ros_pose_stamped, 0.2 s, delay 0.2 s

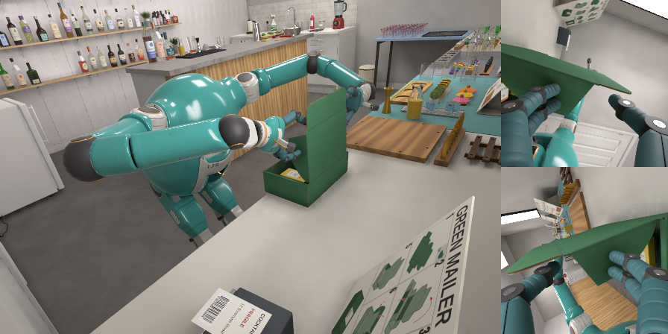R 518 -50 1010, 11 92 -38, -21 -35 -91, 65, tips 0 -42 146, 12 41 147, -12 40 146. L 530 190 1013, 6 -100 3, 24 4 97, 65, tips 0 42 145, 12 -41 147, -12 -40 146. Base. Camera 915 -679 1326, -60 65 -47, 77 63 -11
right_pose: {position: {x: 0.5181, y: -0.0501, z: 1.0104}, orientation: {x: -0.823, y: 0.117, z: 0.013, w: 0.556}}
right_gripper: {position: 0.0653}
right_thumb: {thumb_x: 0.0000, thumb_y: -0.0417, thumb_z: 0.1456}
right_index: {index_x: 0.0115, index_y: 0.0410, index_z: 0.1468}
right_middle: {middle_x: -0.0115, middle_y: 0.0404, middle_z: 0.1459}
left_pose: {position: {x: 0.5303, y: 0.1900, z: 1.0127}, orientation: {x: 0.690, y: 0.105, z: -0.063, w: 0.713}}
left_gripper: {position: 0.0650}
left_thumb: {thumb_x: 0.0000, thumb_y: 0.0416, thumb_z: 0.1455}
left_index: {index_x: 0.0115, index_y: -0.0406, index_z: 0.1468}
left_middle: {middle_x: -0.0115, middle_y: -0.0404, middle_z: 0.1463}
base: {forward: 0.0000, left: 0.0000, turn_left: 0.000}

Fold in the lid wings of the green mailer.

right_pose: {position: {x: 0.5157, y: -0.0486, z: 1.0105}, orientation: {x: -0.824, y: 0.119, z: 0.016, w: 0.554}}
right_gripper: {position: 0.0650}
right_thumb: {thumb_x: 0.0000, thumb_y: -0.0419, thumb_z: 0.1456}
right_index: {index_x: 0.0115, index_y: 0.0402, index_z: 0.1469}
right_middle: {middle_x: -0.0115, middle_y: 0.0392, middle_z: 0.1467}
left_pose: {position: {x: 0.5314, y: 0.1880, z: 1.0107}, orientation: {x: 0.680, y: 0.142, z: -0.111, w: 0.711}}
left_gripper: {position: 0.0646}
left_thumb: {thumb_x: 0.0000, thumb_y: 0.0412, thumb_z: 0.1454}
left_index: {index_x: 0.0115, index_y: -0.0409, index_z: 0.1468}
left_middle: {middle_x: -0.0115, middle_y: -0.0393, middle_z: 0.1465}
